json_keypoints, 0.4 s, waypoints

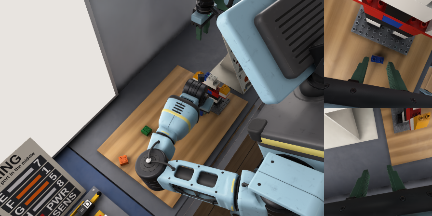R 603 -259 936, 0 0 -100, 2 100 0, 41. L 454 -24 780, 5 -30 -95, -99 -16 0, 42. Base. Camera 153 535 1741, 37 -41 -83, -79 -61 -6
{"right": {"points": [602.9, -259.1, 1056.1, 602.5, -289.2, 936.1, 603.9, -228.7, 936.1]}, "left": {"points": [448.6, 11.4, 894.5, 423.8, -29.5, 780.2, 484.6, -19.5, 780.0]}, "base": [0.0, 0.0, 0.000]}

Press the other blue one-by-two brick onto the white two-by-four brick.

{"left": {"points": [448.7, 12.4, 869.0, 424.2, -28.6, 754.7, 484.9, -18.2, 754.5]}, "base": [0.1, -0.1, 0.000]}
